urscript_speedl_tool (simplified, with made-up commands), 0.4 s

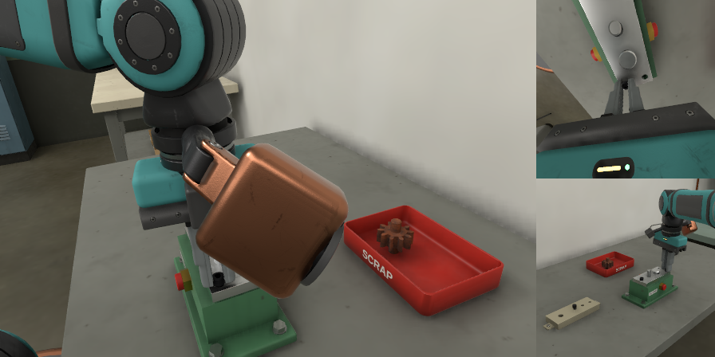R -67 232 294, 0 100 0, 97 0 26, 11. Camera 323, -3 42 91, 100 7 0

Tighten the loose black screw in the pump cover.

speedl(in_tool([0.000, 0.002, 0.000, 0.00, -0.01, 2.01]), a=5)
rq_move(255)
